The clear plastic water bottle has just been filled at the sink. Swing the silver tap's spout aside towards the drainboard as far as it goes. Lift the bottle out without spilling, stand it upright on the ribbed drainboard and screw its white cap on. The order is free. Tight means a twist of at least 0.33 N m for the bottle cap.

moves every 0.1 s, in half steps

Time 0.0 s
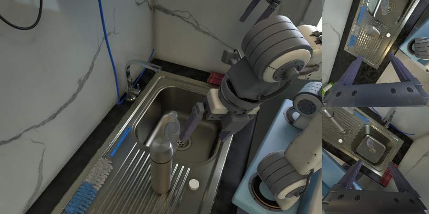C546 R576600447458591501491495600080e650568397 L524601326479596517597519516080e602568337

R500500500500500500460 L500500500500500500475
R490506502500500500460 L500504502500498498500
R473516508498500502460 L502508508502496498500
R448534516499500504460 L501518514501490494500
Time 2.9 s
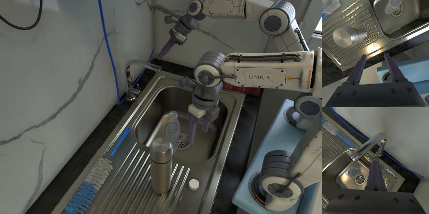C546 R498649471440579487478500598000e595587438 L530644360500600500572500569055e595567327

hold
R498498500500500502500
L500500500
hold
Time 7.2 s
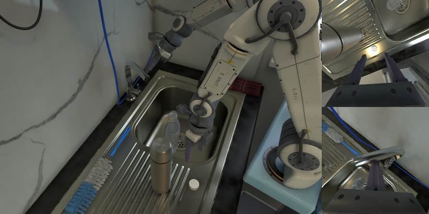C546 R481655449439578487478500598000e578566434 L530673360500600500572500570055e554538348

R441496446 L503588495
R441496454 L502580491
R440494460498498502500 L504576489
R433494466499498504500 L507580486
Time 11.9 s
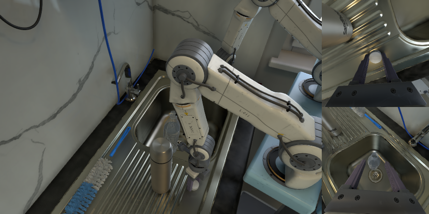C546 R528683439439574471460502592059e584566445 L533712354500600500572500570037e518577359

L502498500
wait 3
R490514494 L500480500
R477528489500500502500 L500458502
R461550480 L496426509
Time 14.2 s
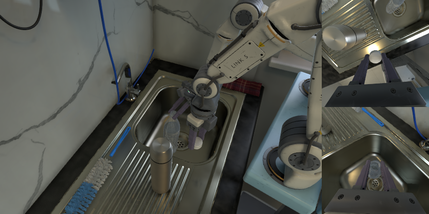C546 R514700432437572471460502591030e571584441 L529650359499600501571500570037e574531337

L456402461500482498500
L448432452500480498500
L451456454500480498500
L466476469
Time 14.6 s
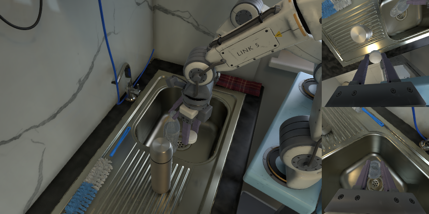C546 R514700432437572471460502591030e571584441 L522636352500600501564499577037e580530334

L482490484
hold
hold
hold
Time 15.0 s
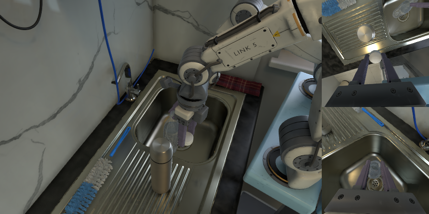C546 R514700432437572471460502591030e571584441 L520635350500600501561499579037e579531334

hold
L500500500
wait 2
R500484500
R500466500
R498436500
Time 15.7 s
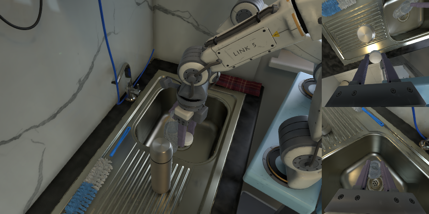C546 R514699432438573471460502592030e572582441 L520635350500600501562499579037e579531334

R498410500500500502500
R500386502502500502500
R502370502
R502362500504500499500
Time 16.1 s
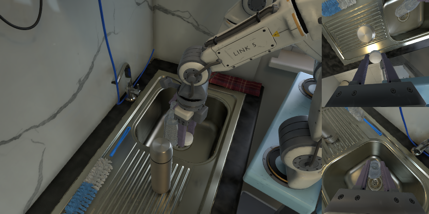C546 R514683432439574472460502592030e578568437 L520635350500600501562499579037e579531334

R500360500
R500362502504500499500
R500362502504500501500
R500368502
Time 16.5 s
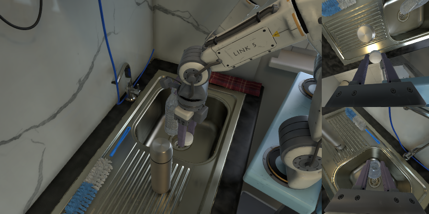C546 R514660432440576473460501592030e590552431 L520635350500600501562499579037e579531334

R500376500504500501500
R498396500
R498418502
R498448500
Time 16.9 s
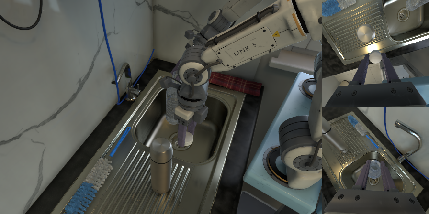C546 R514643432441577475460499591030e600543426 L520635350500600501562499579037e579531334

hold
R500490500
hold
hold
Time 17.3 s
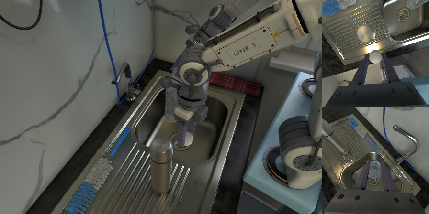C546 R514640432440576475460499591030e602542425 L520635350500600501562499579037e579531334

R493496487500498500500
R481496471500496500500
R467498446500490500500
R455498426500486502500
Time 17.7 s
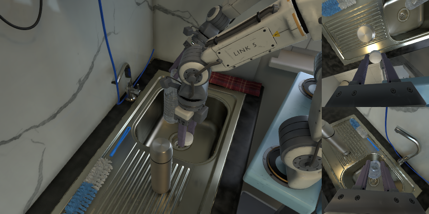C546 R512640428441576474458499591030e600543424 L520635350500600501561499579037e579531334

R442498406500482500500
R435498393500482500500
R430498387500480500500
R429498383500480502500
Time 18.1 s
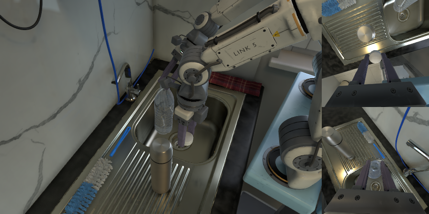C546 R501640412444576468449499586030e593546418 L520635350500600501562499579037e579531334

R429498383500478502500
R429498383500478500500
R429498385498478500500
R430500387500480500500
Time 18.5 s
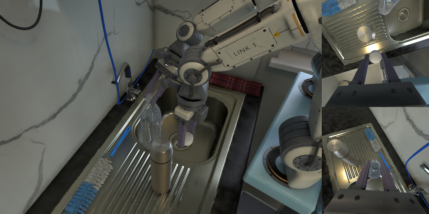C546 R489640392449577461438499578030e584553412 L520635350500600501562499579037e579531334

R437510399500482502500
R449522417500484502500
R468534448
R484542475
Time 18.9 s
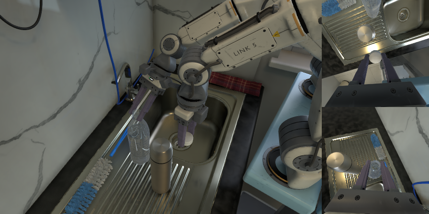C546 R480643378452576456431499573030e575562406 L520635350500600501562499579037e579531334

R494536493
R500528500
R502516502
R502510502500500500540
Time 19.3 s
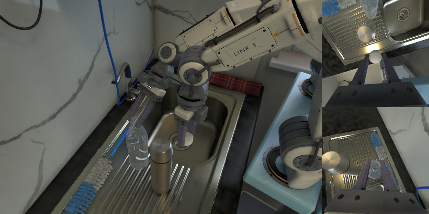C546 R479649376453576456431498572030e573565405 L520635350500600501561499579037e579530334

R502510502500500498540
R500510502500500498540
R500502500500500500520
hold
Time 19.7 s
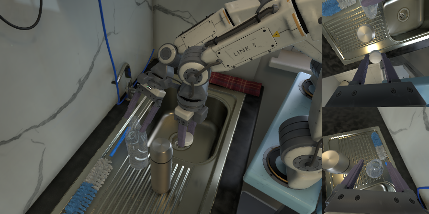C546 R479650376453576456430499572080e573565406 L520635350500600501561499579037e579531334

hold
hold
hold
R498512498492500508500
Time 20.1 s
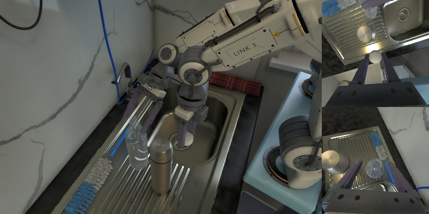C546 R479650376453576456430499572080e573565405 L520635350500600501562499579037e579531334

R495524497483500516500 L497500503
R493540497475500524500 L482500512
R491548498472500529500 L461500527
R490550500470500531500 L432500546
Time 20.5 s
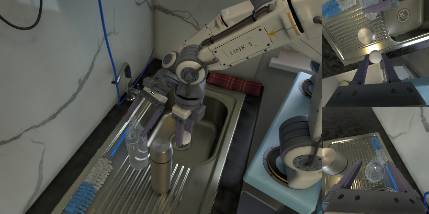C546 R478654375447567449430500572080e571569408 L518635351500600501561499579037e576531335

R488548503470500531500 L408498564
R488538503474500528500 L392500575
R490528502480502523495 L384500579
L384500579
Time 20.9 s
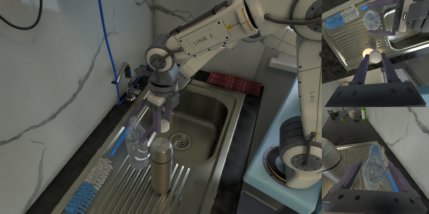C546 R477663376437547439430500572075e566578412 L501635363501600500562499579037e561535341

R498506500495500505495 L386500579
R500502500 L395510572
R500502502500500500495 L410522563
L440536542
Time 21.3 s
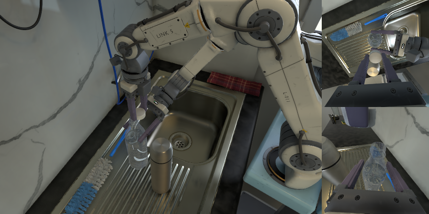C546 R476663375435544437430500572068e565579412 L483636375501600500561499579037e545544349

R500502500500500500495 L468540521
L490532508
R500502500500500500495
R500502500500500500505
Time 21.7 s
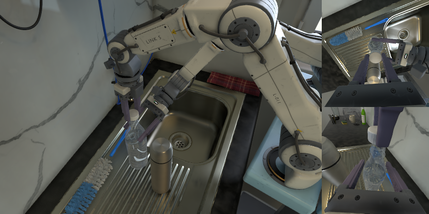C546 R476663375435543437430500572066e565580412 L479641378500600501562499579037e540547351

R500502502500500500505
R500502502500500500505
R500502502500500500505
R502502500502500500505
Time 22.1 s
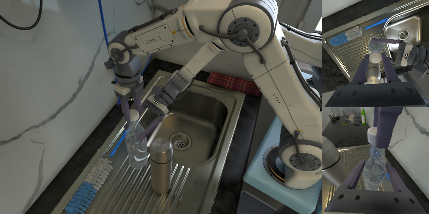C546 R476663376435543437430500572063e565580412 L479642378500600501562499579037e540547351

hold
R500502500502500500505
hold
R500502502500500500505
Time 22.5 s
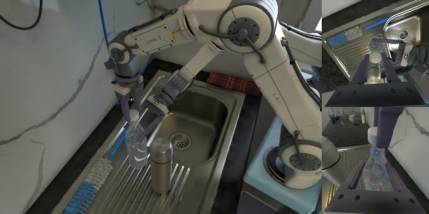C546 R476663375435543437430499572063e565580412 L479642378500600501562499579037e540547351

hold
hold
hold
L500506502
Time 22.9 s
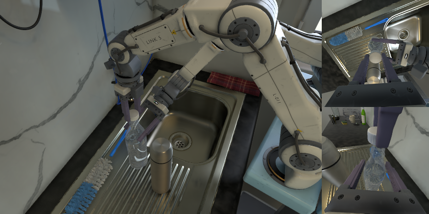C546 R476663376435543437430500572062e565580412 L479642378500600501562499579037e540547351

L499514504
L499516504
R500502500502500500505 L499514504
L500510502
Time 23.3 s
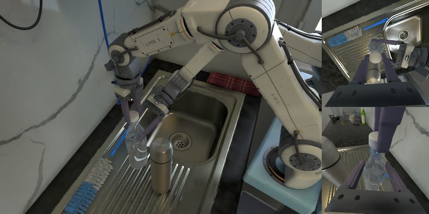C546 R476663376435543437430500572062e565580412 L479644379500600501562499579037e540548352

L500510500
hold
L500504500
hold
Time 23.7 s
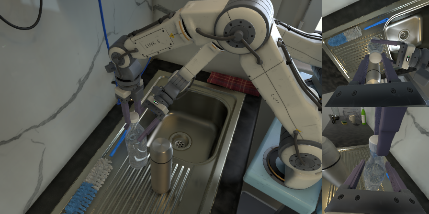C546 R476663375435543437430499572062e565580412 L479645379500600501562499579037e539548352

hold
hold
hold
L500506500
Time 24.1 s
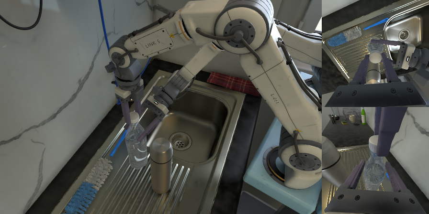C546 R476663375435543437430500572062e565580412 L479645379500600501562499579037e539548352

L500512500500506500500
L500512500500546500500
R502502500500500500500 L500506500498590500500
L500506502500626502500
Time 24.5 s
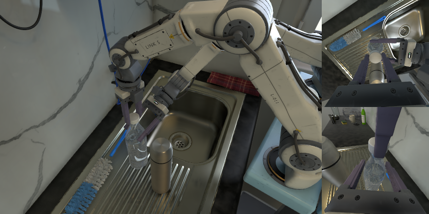C546 R476663376435543437430499572062e565580412 L479646379500600500576499565037e539549352

L500506502500640502500
L500506502500644502500
L500506502500646500500
L500506502500646502500
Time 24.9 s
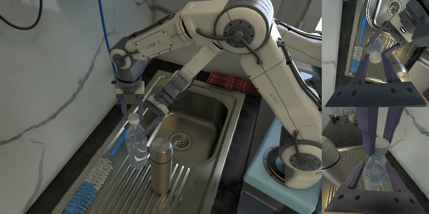C546 R476663376435543437431500572062e565580412 L480646379500600501600500501037e539548352

L502506500500646502500
L502506500500646502500
L502506500498648500500
L500506500498648500500
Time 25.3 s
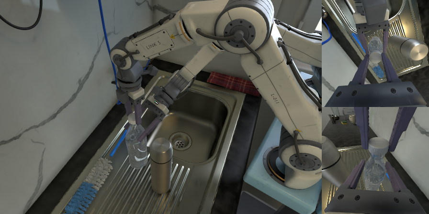C546 R477663375435543438431499572062e565580412 L480646379500600500560500420037e539548352

L500506500500648502500
L500506500500646502500
L500506498500646502500
L500506498500646502500
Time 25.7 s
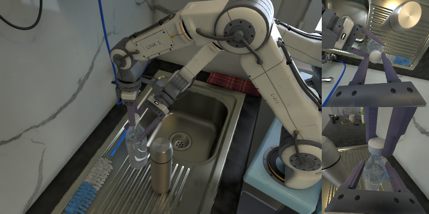C546 R477663375435543438431499572062e565580412 L480646379500600500492500400037e539548352

L500506498500648500500
L500506498500648500500
L498506498500648500500
L498506498502646500500
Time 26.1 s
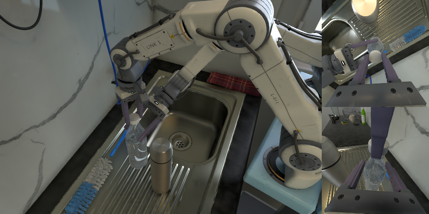C546 R477663375435543438430499572062e565580412 L480647378500600500415500448037e539548352

L498506498502646500500
L498506498500646500500
L498506500500646500500
L498506500500646500500
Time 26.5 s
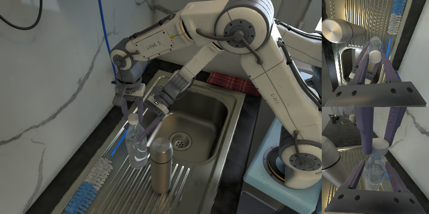C546 R476663375435543438430499572062e565580412 L479647378500600500402500517037e539548352

L498506500500646500500
L498506500500648500500
L498506500498648500500
L498506500498648500500
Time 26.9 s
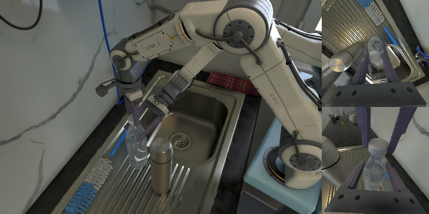C546 R476663375435543437430499572062e565580412 L479647379500600501456499590037e539549352

L498506500498640500500
L498506500500600500500
L498506500500556500500
hold
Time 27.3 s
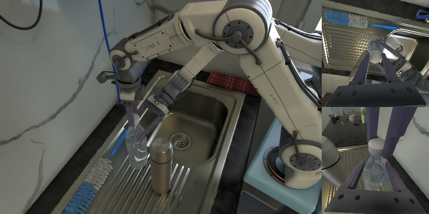C546 R476663375435543437430499572062e565580412 L479647379500600500514500599037e539549352

hold
hold
hold
L498502500500500502510
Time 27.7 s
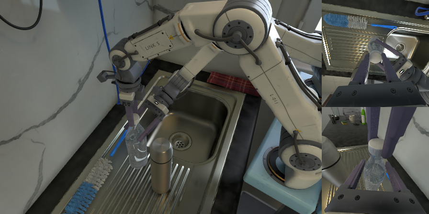C546 R476663375435543437430499572062e565580412 L479647379501600500519499598037e539549352

L498500500500492502508
L498498498500454500500
L500496498500410500500
L500498498500376500500
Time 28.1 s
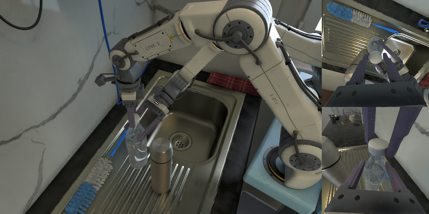C546 R476663375435543437430499572062e565580412 L479647379500600500489500599045e539549352

L500500498500360500500
L500500500500356498500
L502500500502354498500
L502500500502356500500
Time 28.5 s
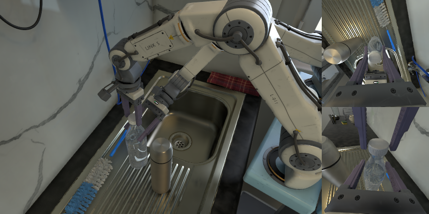C546 R477663376435543437430499572062e565580412 L479647378500600501420500560045e539549352

L502500498500356500500
L502500500500356500500
L502500500500354498500
L502500502502354498500
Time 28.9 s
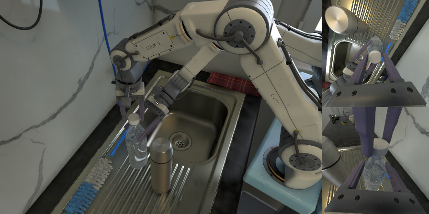C546 R477663375435543437430499572062e565580412 L479647378500600500402500482045e539548352

L502500502502354498500
L502500502500354500500
L502500502500354500500
L502500502500356500500
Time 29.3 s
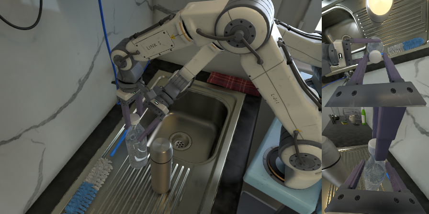C546 R477663376435543437430499572062e565580412 L480647379500600500447500415045e539548352

L500500502502356498500
L500500502502356498500
L498500502502354498494
L498500502500354500500
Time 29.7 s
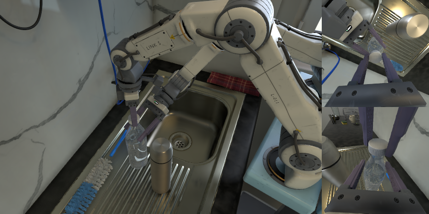C546 R477663375435543437430499572062e565580412 L480647379500600501527501404039e539548352

L498500502500362500494
L500500500500400500500
L500500500500446500494
L500502500500480500500
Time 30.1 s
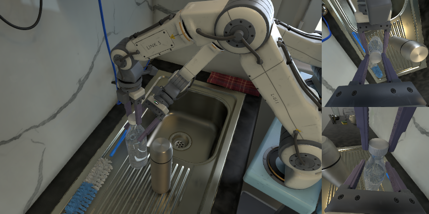C546 R477663375435543437430499572062e565580412 L480647379500600500572500431037e539548352

L500502500500494500494
hold
L500502500500508500500
L500502500500546500500
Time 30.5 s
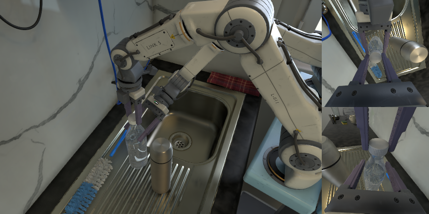C546 R477663375435543437430499572062e565580412 L480647379500600500572500430037e539548352

L500502500500592500500
L502502500500626500500
L502502498500640500500
L502502498500642500500
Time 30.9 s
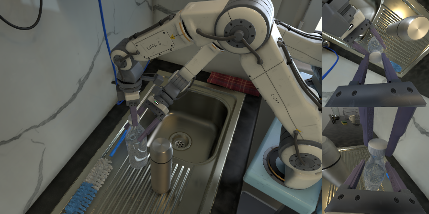C546 R477663375435543437430499572062e565580412 L480647379500600501512501401037e539548352

L500502498498644500500
L500502498498644500500
L500502498498638502500
L500502498500600502500
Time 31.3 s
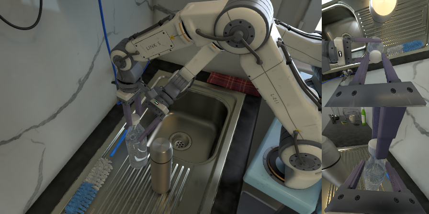C546 R477663375435543437430499572062e565580412 L480647379500600501437501423037e539548352

hold
L500500498500520500500
hold
hold
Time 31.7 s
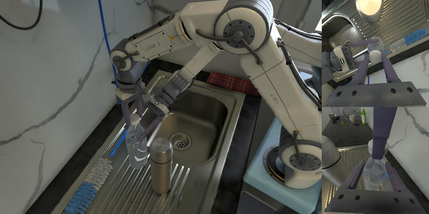C546 R477663376435543437430499572062e565580412 L480647379501600501426501433037e539548352

hold
L500502498498546502500
L500502498498592502500
L498502498498628502500
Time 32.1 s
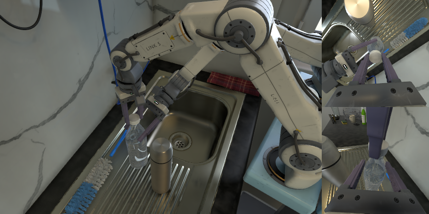C546 R477663375435543437430499572062e565580412 L480647379500600501409501458037e539548352

L498502498498640502500
L498502498498644502500
L498502498498638502500
L498502498498600502500
